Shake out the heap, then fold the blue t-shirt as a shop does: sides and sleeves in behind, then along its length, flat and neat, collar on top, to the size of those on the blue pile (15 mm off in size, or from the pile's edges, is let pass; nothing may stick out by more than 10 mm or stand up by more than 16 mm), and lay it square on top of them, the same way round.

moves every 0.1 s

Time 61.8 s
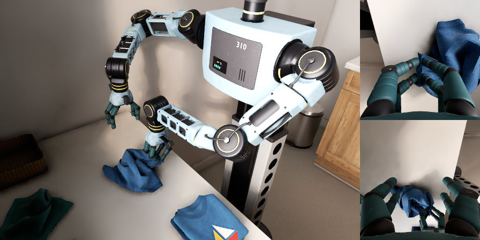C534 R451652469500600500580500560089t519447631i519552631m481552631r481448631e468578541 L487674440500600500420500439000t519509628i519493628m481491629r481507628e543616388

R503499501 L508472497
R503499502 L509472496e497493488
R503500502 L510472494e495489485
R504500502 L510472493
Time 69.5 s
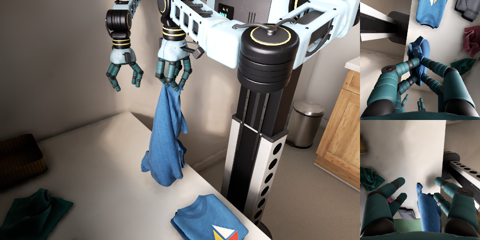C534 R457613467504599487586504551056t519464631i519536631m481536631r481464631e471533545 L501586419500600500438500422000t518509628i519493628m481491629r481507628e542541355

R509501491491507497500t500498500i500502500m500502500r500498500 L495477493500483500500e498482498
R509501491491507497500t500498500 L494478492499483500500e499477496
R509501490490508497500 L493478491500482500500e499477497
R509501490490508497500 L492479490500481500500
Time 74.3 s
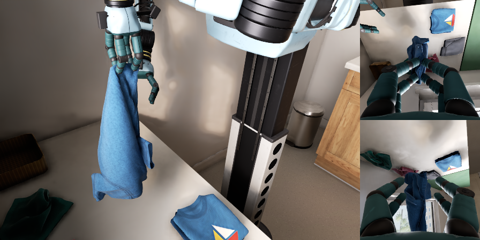C534 R472616447499571430600500499059t519462631i519538631m481538631r481462631e474531548 L473563393500600499553499415000t518509628i519493628m481491629r481507628e539521356

hold
hold
hold
hold
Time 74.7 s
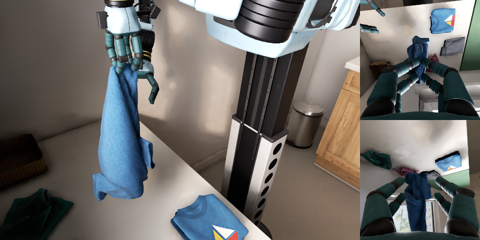C534 R472616447499571430600500499059t519462631i519538631m481538631r481462631e474531548 L473563393500600499553499415000t518509628i519493628m481491629r481507628e539521356

hold
hold
hold
hold
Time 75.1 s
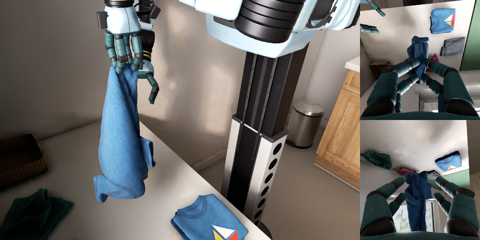C534 R472616447499571430600500499059t519462631i519538631m481538631r481462631e474531548 L473563393500600499553499415000t518509628i519493628m481491629r481507628e539521356

hold
R505497495499502501500t500502500i500498500m500498500r500502500 L502500497500498500500
R509494490497504501500t500512500i500488500m500488500r500512500 L502500495500497500500
R512492485496506502500 L501500492500495500500
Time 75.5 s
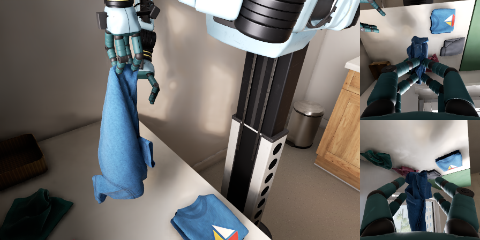C534 R473615446497570429600501497053t519466631i519535631m481535631r481465631e474532548 L473563392500600499554499416000t518509628i519493628m481491629r481507628e539521356

R513490482495507502500t500511500i500488500m500488500r500512500 L501499491501494500500
R513489479494508502500t500506499i500491498m500491498r500509498 L501499490500494500500
R513488476494509502500t500503500i500496500m500496500r500504500 L501499489500493500500
R513488474493510503500t500507498i500489497m500489497r500511497 L501500488500493500500
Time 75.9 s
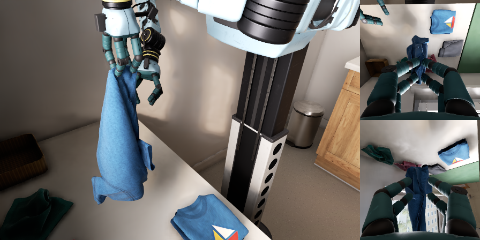C534 R477612439490566425599502488030t519477630i519523630m481523630r481477630e473537546 L473563389501600500560499420000t518509628i519493628m481491629r481507628e540521355

R512488472493511503500t500499501i500500501m500500501r500499501 L501500488500492501500
R512488470492511503500t500499501r500498501 L501500487500492501500
R510488469492512503500t500497501 L502499487500492501500
R509488468492512503500 L501499486500492500500
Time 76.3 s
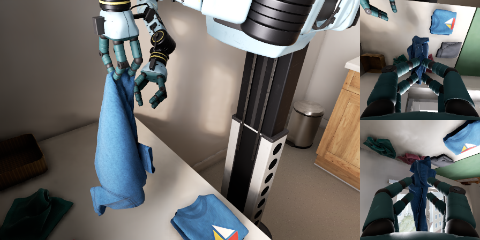C534 R480608431479560423597504477028t519477631i519521631m481521631r481478631e471548541 L472563385500600500566500425000t518509628i519493628m481491629r481507628e542521354

R508489467492512503500 L501499486500492500500
R506490466492512503500 L501500486500491500500
R505491466492512504500e504543466 L501500486500491500500
R503491466492512504500 L501499486500491500500
